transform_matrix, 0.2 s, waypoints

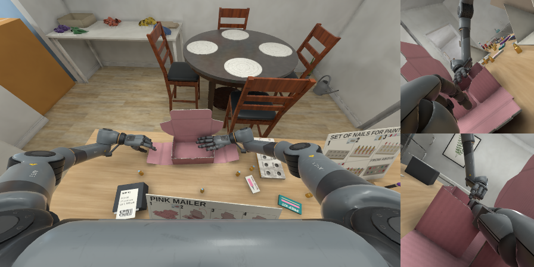R 510 -67 -1, -11 48 -87, 3 88 48, 26, tips 56 104 74, 33 140 100, 6 153 101, -22 143 99. L 493 291 44, 2 -48 -87, -3 87 -49, 39, tips 17 -9 124, 27 -84 125, 6 -44 75, -13 -40 66. Base. Head 0 54. Camera 119 0 720, 58 0 -81, 0 -100 0
right matrix: -0.993 0.030 -0.110 0.510 -0.026 0.879 0.477 -0.067 0.111 0.477 -0.872 -0.001; gripper: 0.026; thumb: 0.056 0.104 0.074; index: 0.033 0.140 0.100; middle: 0.006 0.153 0.101; ring: -0.022 0.143 0.099
left matrix: -0.999 -0.025 0.020 0.493 -0.032 0.874 -0.485 0.291 -0.005 -0.485 -0.874 0.044; gripper: 0.039; thumb: 0.017 -0.009 0.124; index: 0.027 -0.084 0.125; middle: 0.006 -0.044 0.075; ring: -0.013 -0.040 0.066
base: 0.000 0.000 0.000
head: 0.000 0.950

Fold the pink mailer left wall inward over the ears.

right matrix: -0.991 0.038 -0.130 0.503 -0.028 0.883 0.469 -0.068 0.133 0.468 -0.874 -0.016; gripper: 0.028; thumb: 0.059 0.103 0.074; index: 0.034 0.142 0.097; middle: 0.006 0.153 0.102; ring: -0.022 0.144 0.099
left matrix: -0.999 -0.027 0.018 0.496 -0.033 0.877 -0.480 0.280 -0.003 -0.480 -0.877 0.035; thumb: 0.017 -0.008 0.124; middle: 0.006 -0.044 0.076; ring: -0.013 -0.040 0.065
base: 0.000 0.000 -0.001
head: -0.001 0.949
